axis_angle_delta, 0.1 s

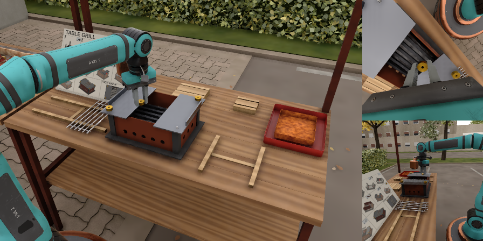R 545 17 184, 0 1 -100, -95 30 1, 25. Base. Camera -106 -711 796, 62 52 -59, 64 -77 0

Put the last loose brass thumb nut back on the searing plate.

position: 0.3 -6.3 0.0; rotation: -0.02 -0.01 1.00 30.5; gripper: 0.0
base: 0.0 0.0 0.0
